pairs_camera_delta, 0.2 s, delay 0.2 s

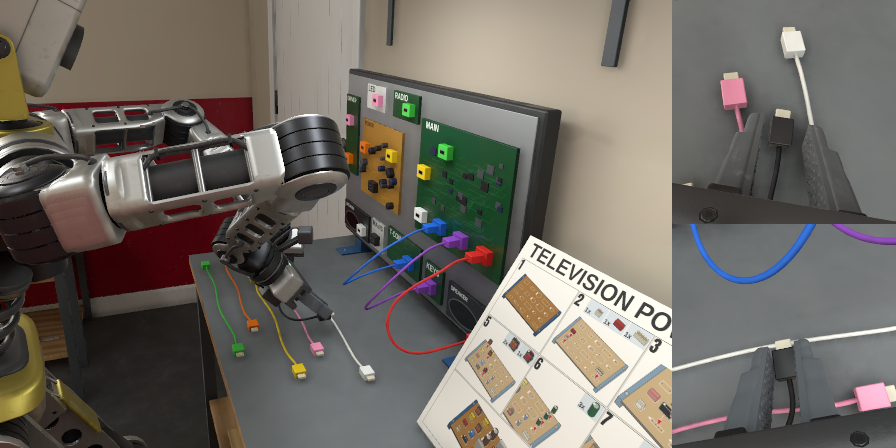R -25 149 969, 65 59 48, 35 32 -88, 17. L -121 78 1214, 1 42 91, 100 2 -2, 30. Base. Camera 524, 1 -94 -35

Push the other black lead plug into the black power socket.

R: position x=+0 y=+0 z=+0 grip=-17 | L: position x=-1 y=+10 z=+8 rotation rx=-0.1 ry=+0.4 rz=+0.0 | base forward=+0 left=+0 turn_left=+0.0
